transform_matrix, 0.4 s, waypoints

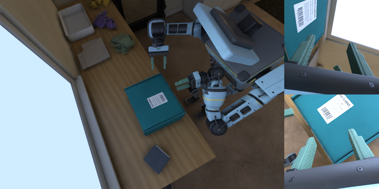R 511 -148 1065, 32 63 -71, 90 -45 0, 60. L 472 9 1040, 93 -24 -27, 26 -8 96, 60. Base. Camera 761 272 1755, -11 -40 -91, -89 44 -9
right matrix: 0.314 0.895 0.315 0.511 0.636 -0.445 0.631 -0.148 0.705 0.002 -0.709 1.065; gripper: 0.060
left matrix: 0.257 0.257 0.932 0.472 0.966 -0.079 -0.245 0.009 0.011 0.963 -0.268 1.040; gripper: 0.060
base: 0.000 0.000 0.000

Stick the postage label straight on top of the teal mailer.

done
